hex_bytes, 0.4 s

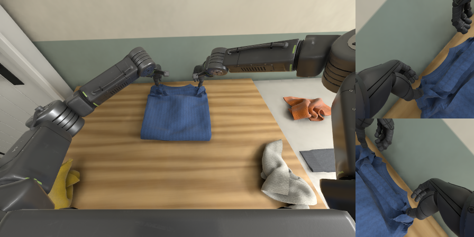R 94 427 509, -1 100 7, -29 -7 95, 25, tips 12 21 105, 18 58 105, 3 58 106, -10 58 102, -24 60 92. L -92 426 514, 1 100 8, -12 8 -99, 25, tips 12 -21 105, 18 -58 105, 3 -58 105, -11 -58 102, -23 -60 91. Base. Head 0 54. Camera 639, 0 82 58, 100 0 0

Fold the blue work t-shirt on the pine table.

7F482A7EB86A81E778B028008008008008008008008008008008008008008008008097D37EB7917FF803B20800800800800800800800800800800800800800800800800800800800800
